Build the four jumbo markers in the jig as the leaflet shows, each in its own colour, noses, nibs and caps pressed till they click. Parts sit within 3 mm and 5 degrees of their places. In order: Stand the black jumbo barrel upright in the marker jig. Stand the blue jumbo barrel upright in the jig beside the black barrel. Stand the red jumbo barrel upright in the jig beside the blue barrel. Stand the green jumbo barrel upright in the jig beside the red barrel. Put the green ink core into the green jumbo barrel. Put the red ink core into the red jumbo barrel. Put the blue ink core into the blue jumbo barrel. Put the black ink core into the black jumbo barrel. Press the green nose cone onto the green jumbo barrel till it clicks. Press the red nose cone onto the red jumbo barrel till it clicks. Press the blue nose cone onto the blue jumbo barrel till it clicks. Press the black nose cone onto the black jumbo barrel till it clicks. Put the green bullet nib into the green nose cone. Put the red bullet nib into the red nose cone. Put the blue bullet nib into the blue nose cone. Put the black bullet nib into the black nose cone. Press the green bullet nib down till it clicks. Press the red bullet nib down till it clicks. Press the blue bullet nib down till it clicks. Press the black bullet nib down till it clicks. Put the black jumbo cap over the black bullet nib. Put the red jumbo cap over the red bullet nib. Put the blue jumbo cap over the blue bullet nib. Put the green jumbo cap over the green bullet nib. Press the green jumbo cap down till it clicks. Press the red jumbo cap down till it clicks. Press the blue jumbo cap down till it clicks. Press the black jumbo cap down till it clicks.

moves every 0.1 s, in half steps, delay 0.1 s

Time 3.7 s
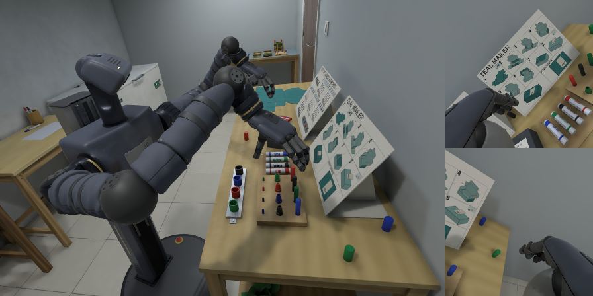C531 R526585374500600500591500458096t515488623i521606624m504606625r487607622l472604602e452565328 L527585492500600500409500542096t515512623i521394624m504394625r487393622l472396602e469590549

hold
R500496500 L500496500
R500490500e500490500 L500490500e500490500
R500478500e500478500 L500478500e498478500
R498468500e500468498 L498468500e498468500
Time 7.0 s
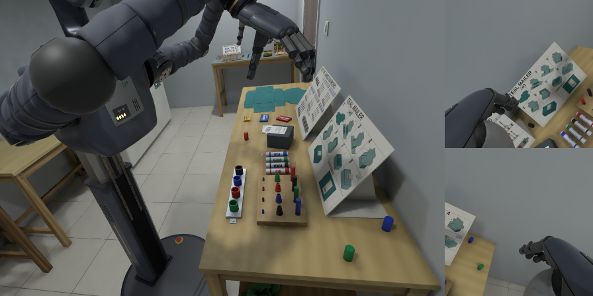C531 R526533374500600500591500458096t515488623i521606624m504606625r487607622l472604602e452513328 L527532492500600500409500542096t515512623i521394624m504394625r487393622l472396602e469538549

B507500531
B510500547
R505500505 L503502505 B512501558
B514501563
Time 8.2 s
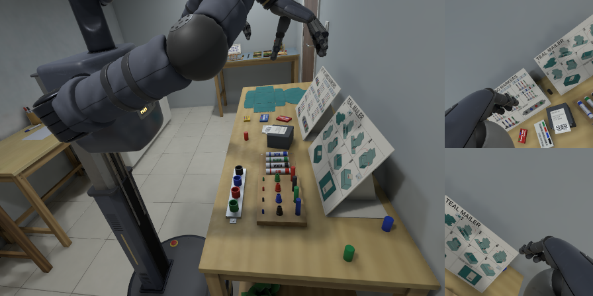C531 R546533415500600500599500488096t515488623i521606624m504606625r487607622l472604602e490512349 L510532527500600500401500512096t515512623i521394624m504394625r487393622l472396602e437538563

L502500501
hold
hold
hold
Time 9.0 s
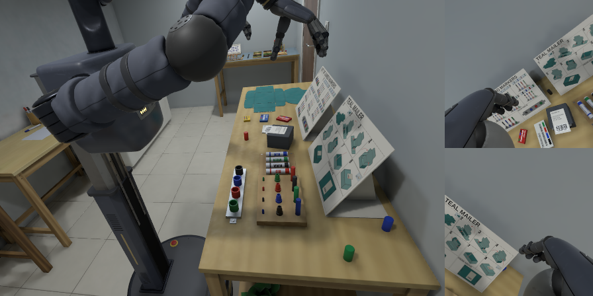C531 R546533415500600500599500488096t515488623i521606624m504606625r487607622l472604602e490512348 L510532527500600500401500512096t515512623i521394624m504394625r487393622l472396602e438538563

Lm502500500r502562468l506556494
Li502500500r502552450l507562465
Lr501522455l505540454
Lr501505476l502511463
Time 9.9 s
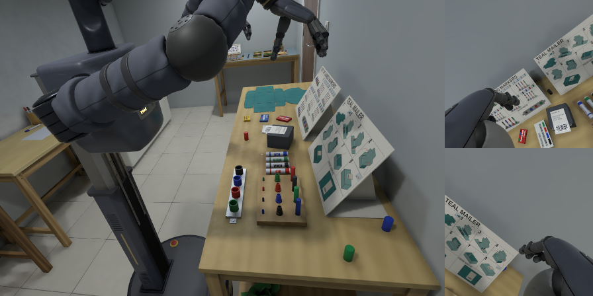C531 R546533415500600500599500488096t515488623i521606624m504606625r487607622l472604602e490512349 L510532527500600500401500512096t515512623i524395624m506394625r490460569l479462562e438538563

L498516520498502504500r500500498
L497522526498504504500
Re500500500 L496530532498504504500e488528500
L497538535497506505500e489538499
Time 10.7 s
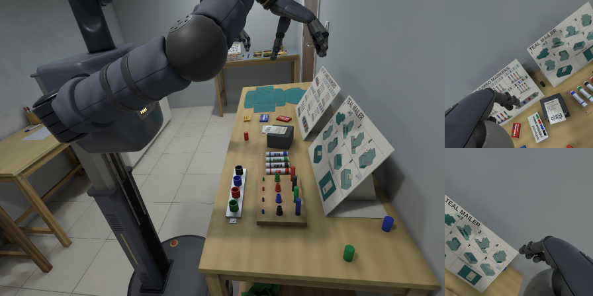C531 R546533415500600500599500488096t515488623i521606624m504606625r487607622l472604602e490513349 L509544538494600496402495518096t515512623i524395624m506394625r490460566l478461560e433550563

L508580514490520506500e504562484
L513586500488526505500e511568479
L519590485487530502500e521570475
L526592469486534501500e528570470
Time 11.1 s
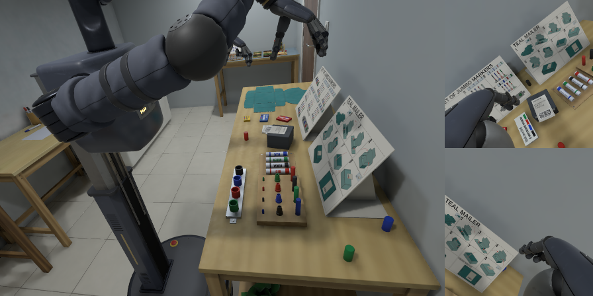C531 R546533415500600500599500488096t515488623i521606624m504606625r487607622l472604602e490512348 L511564542488599489407493535096t515512623i524395624m506394625r490460566l478461560e434564559

L533588452487538500500e538566464
L540584435489540496500e547562460
L544578419488544493500e553558453
L544568406489546492500e559550450
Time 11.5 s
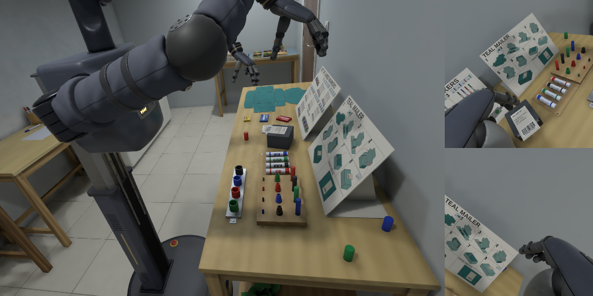C531 R546533415500600500599500488096t515488623i521606624m504606625r487607622l472604602e490512349 L518584532484597483421498561096t515512623i524395624m506394625r490460566l478461560e442578552

L545556397490548490500e563542448
L544544390491548488500e565532447
L541532386492548485500e565524447
L536524388495548484500
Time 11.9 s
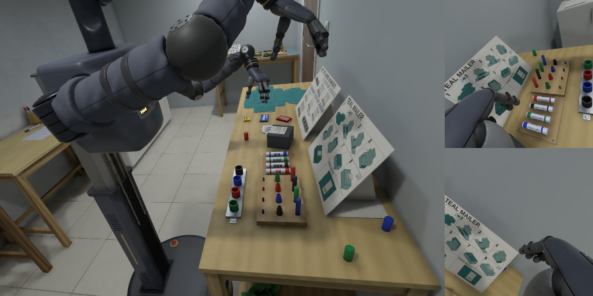C531 R546533415500600500599500488096t515488623i521606624m504606625r487607622l472604602e490512349 L529597509484597481449508586096t515512623i524395624m506394625r490460566l478461560e457588540

L531514392497546485500
L529506397498542483500
L522502405498538483500e551496457
L515500417499534486500e541490466
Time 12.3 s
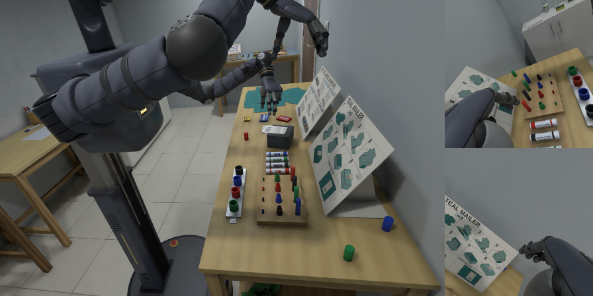C531 R546533415500600500599500488096t515488623i521606624m504606625r487607622l472604602e490512349 L537600485490598484484514598096t515512623i524395624m506394625r490460566l478461560e471590528

L512498432500530488500e538490468
L510496444501524489500e531492472
L506494455500518491500e523494478
L503496470499512493500
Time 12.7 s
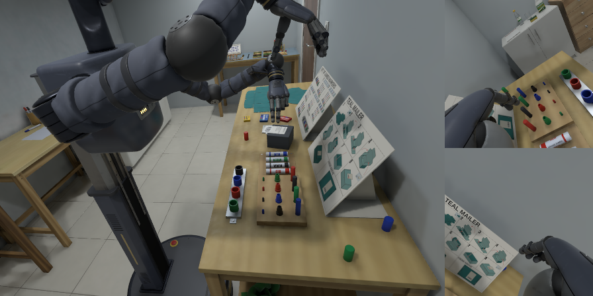C531 R546533415500600500599500488096t515488623i521606624m504606625r487607622l472604602e490513349 L540600469495599486509514599096t515512623i524395624m506394625r490460566l478461560e480588521

L502498483500508496500
hold
hold
hold
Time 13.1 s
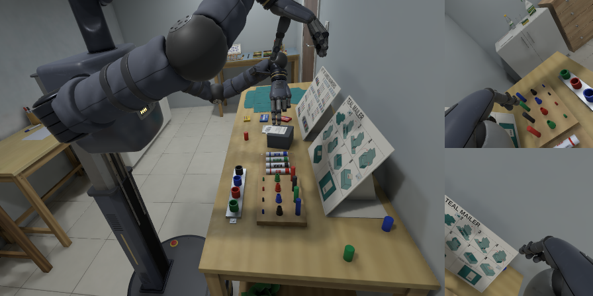C531 R546533415500600500599500488096t515488623i521606624m504606625r487607622l472604602e490513349 L541600464498599487516513598096t515512623i524395624m506394625r490460566l478461560e483587518

R500500488 L498506499t500492501i500511501m500508500
R499500472 L500512500499498502500t500488501i500515501m500512500
R495500450 L500514500t500488501i500514500m500512500
R492500427 L501516498t500488500i500511500m500512500
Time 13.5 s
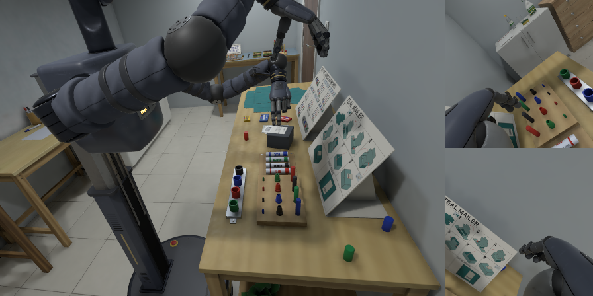C531 R546533412500600500599500488096t515488623i521606624m504606625r487607622l472604602e489513346 L541601465497599486515514598088t515506624i524404626m506400625r490460566l478461560e482587518

R485500410 L502524496t500487500i500512500m500512500
R481500401 L505534496t500487500i500513500m500512500
R475500400 L505540498t500488500i500512500m500512500
R468500400 L507540499t500489500i500512500m500512500
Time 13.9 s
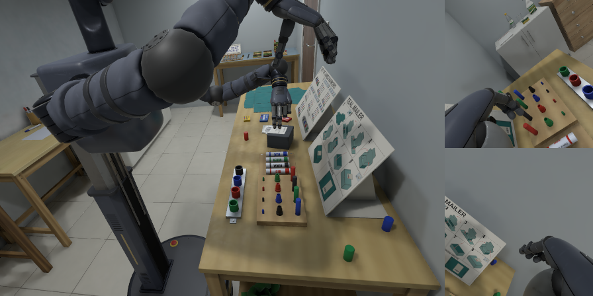C531 R544533394500600500599500488096t515488623i521606624m504606625r487607622l472604602e484516330 L542607464497599486515514598058t515490624i524420625m506415625r490460566l478461560e481589518

R461498404 L509544500498500499500t500490500i500505500m500512500
R458498406 L510550499t500491500i500505500m500505500
R453500406 L508552498t500498500i500503500m501505500
R449500409 L508550498t500497500m501503500
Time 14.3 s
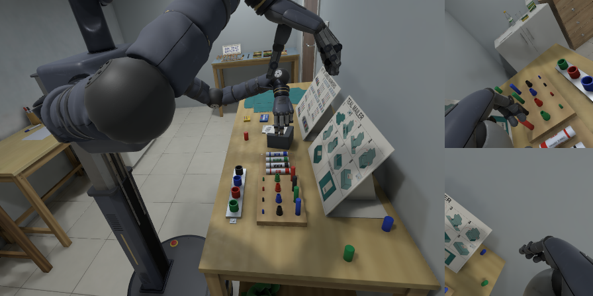C531 R536533372500600500599500488096t515488623i521606624m504606625r487607622l472604602e472519313 L544617464497599485515515598034t515478624i524429625m506429625r490460566l478461560e480591516

R445500413 L508550498t500496499i500503499m500504499
R440500417 L510550499t502479494i499510497m499510496r500500497l501500498
R435498419 L507550499t500494499i500503499m500503499r500500499l501500500
R434498421 L505546498t501484495i499508498m500508497r500499498l500500498
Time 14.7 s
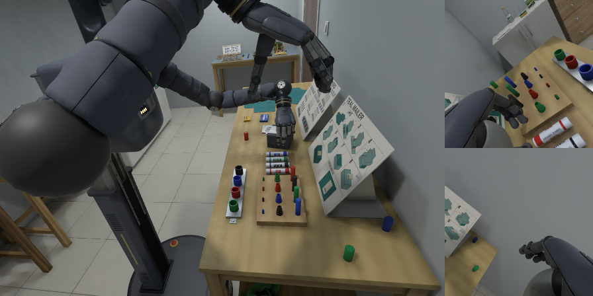C531 R524533352500600500599500488096t515488623i521606624m504606625r487607622l472604602e455524299 L546628464497599485515515598022t515471623i524435624m506434624r490460566l479461559e480593513

R431500422 L505544498t499510503i500494502m500495502r500500501l500500501
R429500425 L507542499r500500501
R431500430 L505538498
R435500440 L503532499
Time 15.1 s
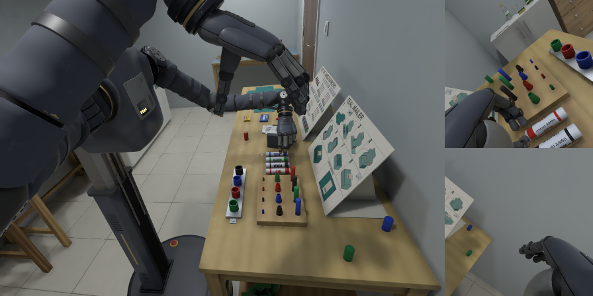C531 R509533334500600500599500488096t515488623i521606624m504606625r487607622l472604602e435529290 L547639463497599485515515598019t515469623i523435625m506434624r490460565l479461559e480595510

R444500452 L502528501
R457500463 L502524501
R472498476 L502520501
R484498487 L502514501
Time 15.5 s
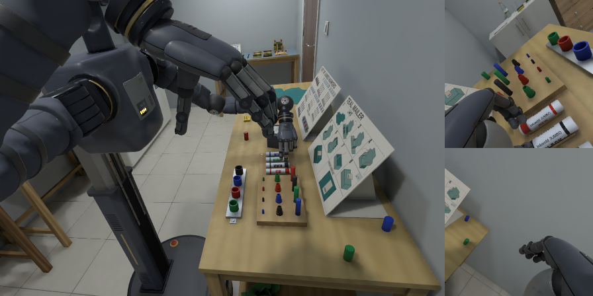C531 R496533323500600500599500488096t515488623i521606624m504606625r487607622l472604602e419532287 L548645463498599485515515598026t515474624i523432625m506432625r490460566l479461559e480596508

R494500494 L501510498
L500508500
R500500500
hold
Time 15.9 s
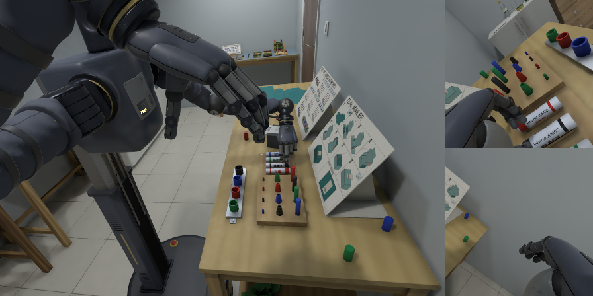C531 R494533321500600500599500488096t515488623i521606624m504606625r487607622l472604602e416533287 L548648463498599485515515598026t515474624i523432625m506432625r490460566l479461559e480596508

L500500500
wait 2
L500508500
L500518500
L500528500
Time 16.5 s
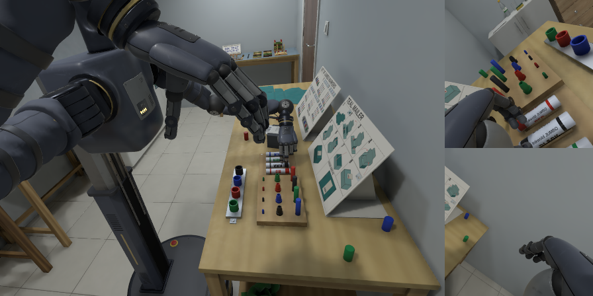C531 R494533321500600500599500488096t515488623i521606624m504606625r487607622l472604602e417533287 L548649463498599485515515598026t515474624i523432625m506432625r490460566l479461559e480596507

L500536500
L500530500
L500518500t500495500i500504500m500503500
L500510500i500505500m500504500
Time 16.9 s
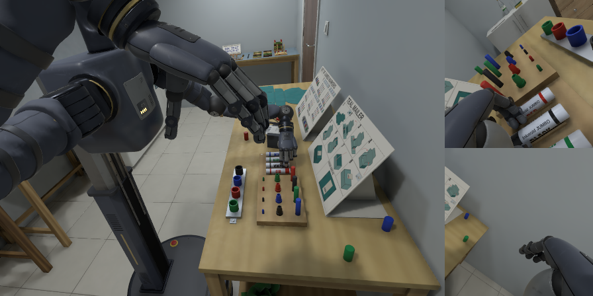C531 R494533321500600500599500488096t515488623i521606624m504606625r487607622l472604602e417533287 L548656463497599485515515598026t515474624i523433625m506432625r490460566l479461559e481596505

Lt500495500i500505500
Lt500501500i500505500m500504501
Lt500501500i500501500m500504501
Lm500505500
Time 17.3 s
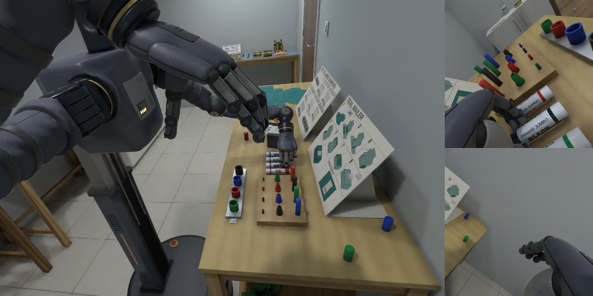C531 R494533321500600500599500488096t515488623i521606624m504606625r487607622l472604602e417533287 L548656463498599485515515598020t515472625i523437626m506436625r490460566l479461559e481596504

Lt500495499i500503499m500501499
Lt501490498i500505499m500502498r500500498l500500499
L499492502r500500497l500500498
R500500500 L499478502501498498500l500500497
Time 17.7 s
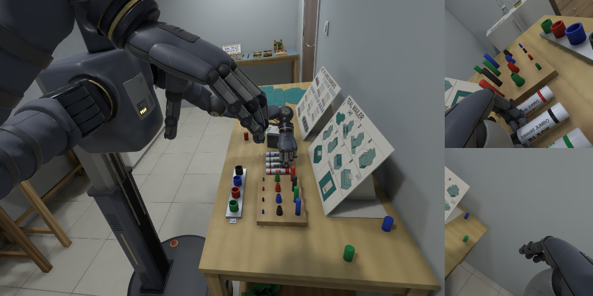C531 R494533321500600500599500488096t515488623i521606624m504606625r487607622l472604602e417533287 L548656463498599486515515598019t515472625i524439626m506438625r490460565l479461559e481596504

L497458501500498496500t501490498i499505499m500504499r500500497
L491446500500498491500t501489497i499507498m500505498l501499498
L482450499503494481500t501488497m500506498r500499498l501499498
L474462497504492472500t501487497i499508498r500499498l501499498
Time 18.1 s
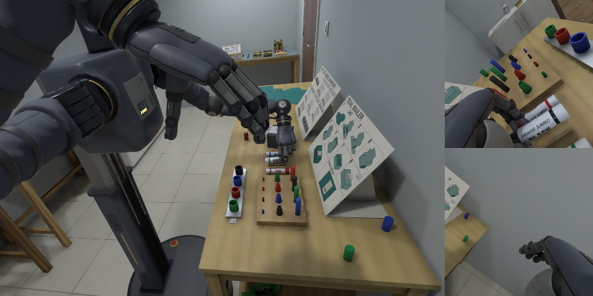C531 R494533321500600500599500488096t515488623i521606624m504606625r487607622l472604602e417533287 L547647463504599487514513598018t515471624i524438626m506438625r490460562l479460556e478597509

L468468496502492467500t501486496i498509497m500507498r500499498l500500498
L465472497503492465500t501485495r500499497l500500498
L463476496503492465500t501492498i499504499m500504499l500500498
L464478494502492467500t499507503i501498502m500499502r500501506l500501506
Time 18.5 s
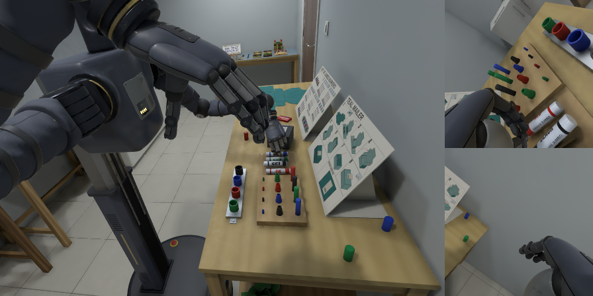C531 R494533321500600500599500488096t515488623i521606624m504606625r487607622l472604602e417533287 L541640463529595491510506599000t516458621i522447623m506444623r490459559l479460554e463602519

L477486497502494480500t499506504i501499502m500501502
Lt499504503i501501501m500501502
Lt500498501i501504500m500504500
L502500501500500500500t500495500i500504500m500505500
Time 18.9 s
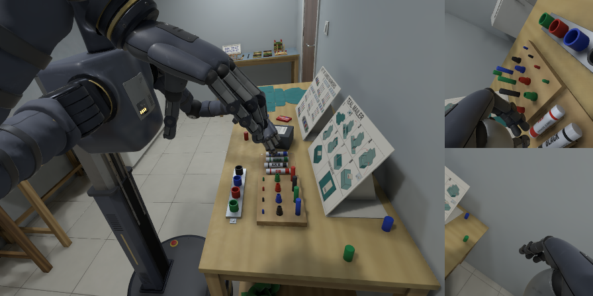C531 R494533321500600500599500488096t515488623i521606624m504606625r487607622l472604602e417533287 L537637462541591494507504600002t515463624i524446625m506446625r490460565l479461560e453604524

L500500500t500495500i500503500
L500500500t500498500i500501500m500499500
L504502500500502504500t500503500i500496500m500494500
L512506502500502509500t500510500i502487501m500488500
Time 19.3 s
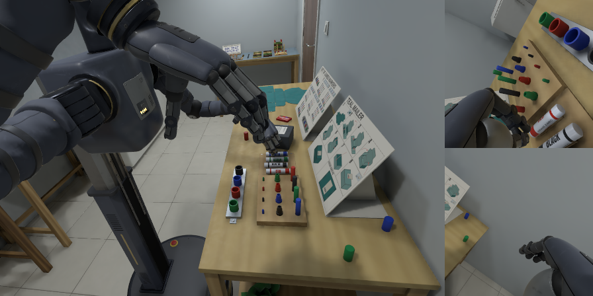C531 R494533321500600500599500488096t515488623i521606624m504606625r487607622l472604602e417533287 L537637462541591494507504600000t515459625i524449626m506448625r490460566l479461560e453604524

L521510503499504515500t500514500i501483500m500486500
L525512504497508521500t500512500i500487500m500489500
L527516505496508528500
L529518505497508530500
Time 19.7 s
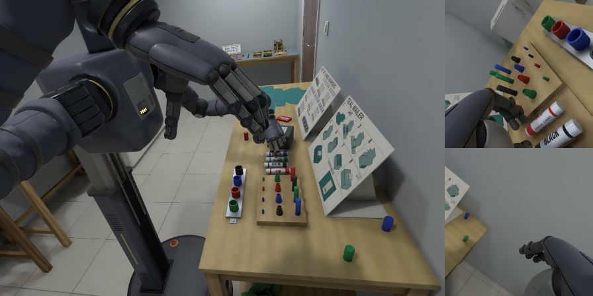C531 R494533321500600500599500488096t515488623i521606624m504606625r487607622l472604602e417533287 L542640463528596491510507599024t515472625i525433626m506434625r490460566l479461560e460603521

L526520503497510530500
L520522504498510529500
L514520503499506522500
L509516500499504515500
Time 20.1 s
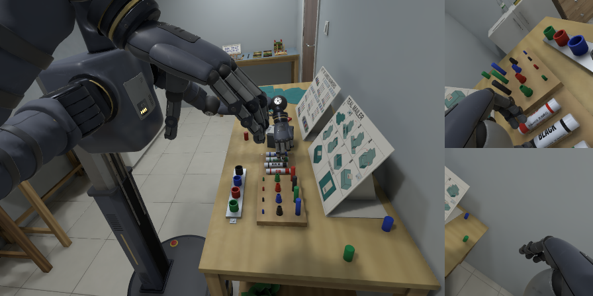C531 R494533321500600500599500488096t515488623i521606624m504606625r487607622l472604602e417533287 L546645464505599487515512598027t515474625i524432626m506432625r490460566l479461560e474598513

L504514502499504511500
L502510501499502506500
hold
L500502500
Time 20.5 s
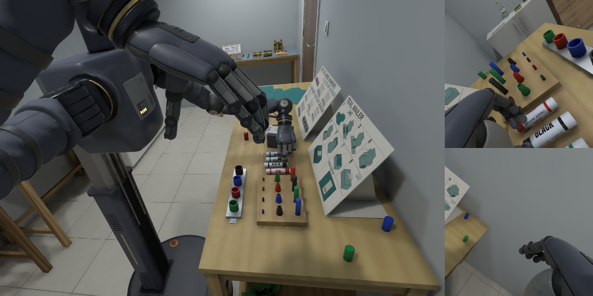C531 R494533321500600500599500488096t515488623i521606624m504606625r487607622l472604602e417533287 L547648464498599486516514598027t515474625i524432626m506432625r490460566l479461560e480596509

hold
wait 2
L499508502
L499518502
L500528500
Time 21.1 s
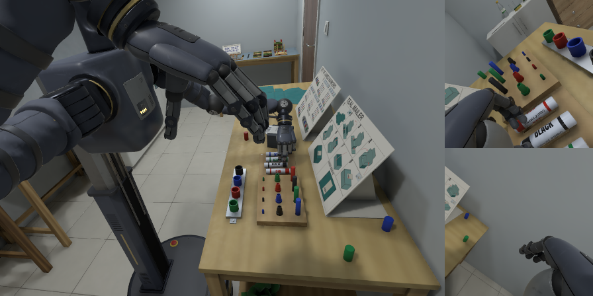C531 R494533321500600500599500488096t515488623i521606624m504606625r487607622l472604602e417533287 L547648464498599486516514598027t515474625i524432626m506432625r490460566l479461560e479596509

L500534500
L500530500
L500520500t500495500i500505500m500504500
L500510500t500494500i500506500m500505500
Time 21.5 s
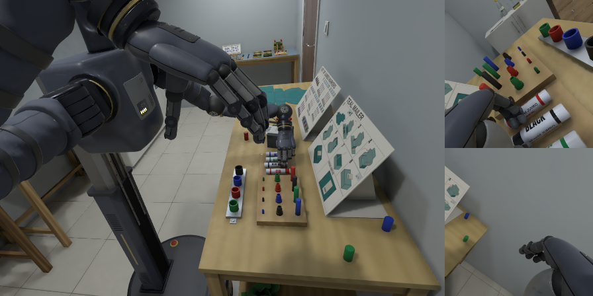C531 R494533321500600500599500488096t515488623i521606624m504606625r487607622l472604602e417533287 L546654464498599486516514598027t515474625i524432626m506432625r490460566l479461560e480597507

L499504502t500494500i500506500
Lt500499500i499502500m500501500
Lt500493498i499504499m500503499l500500499
Lt501486495i498507497m500506497r500500497l501500497
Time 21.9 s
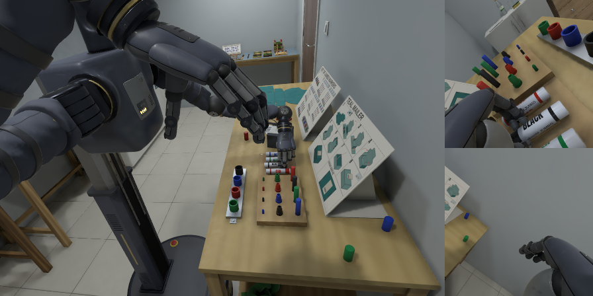C531 R494533321500600500599500488096t515488623i521606624m504606625r487607622l472604602e417533287 L547656464498599486516514598020t515471625i524436626m506436626r490460566l479461560e480597506

L500502500t502482494i499510497m500508497
L500500500
L500490500i499510497m499508497r500500497l501500497
L497476501
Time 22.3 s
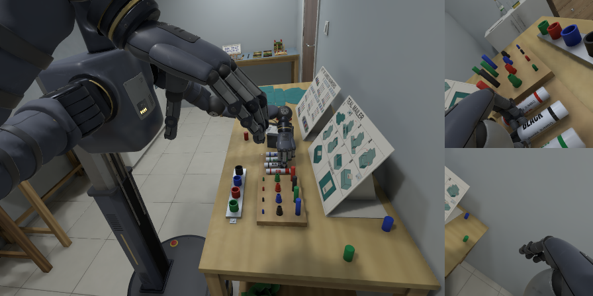C531 R494533321500600500599500488096t515488623i521606624m504606625r487607622l472604602e417533287 L547656464498599486516514598017t515469624i524437626m507436625r490460563l479461557e480597506

L496458500502498496500r500500497
L493448501503496490500r500500497l500500498
L485452499502494480500
L476462498502492471500r499499497l500500498
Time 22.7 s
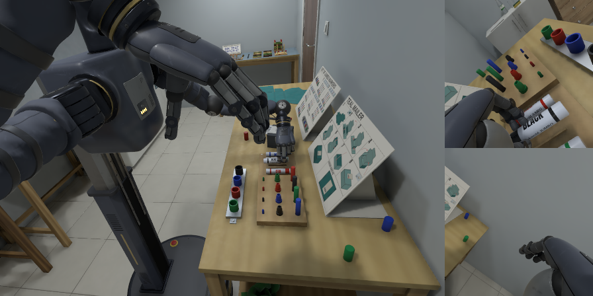C531 R494533321500600500599500488096t515488623i521606624m504606625r487607622l472604602e417533287 L546650464500599487515513598017t515469624i524437626m506437625r491460560l480461555e477598511

L470468497502492467500
L468470496502492467500
L464474494502492467500r500499499l500499499
L463478493503492465500
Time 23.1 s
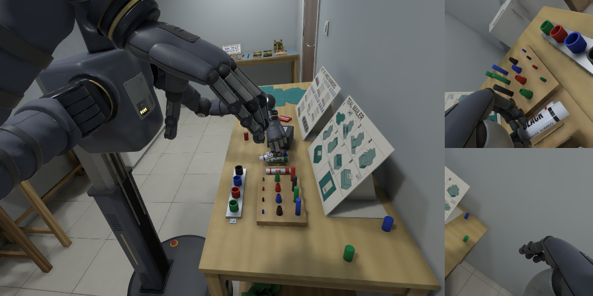C531 R494533321500600500599500488096t515488623i521606624m504606625r487607622l472604602e417533287 L541641464526596491511507599017t515469624i524437626m506437625r490460557l479461552e462602521

L462480495503492465500
L462482495503492465500t501483495r500498499l500499499
L462484495503490465500
L460486494503492465500
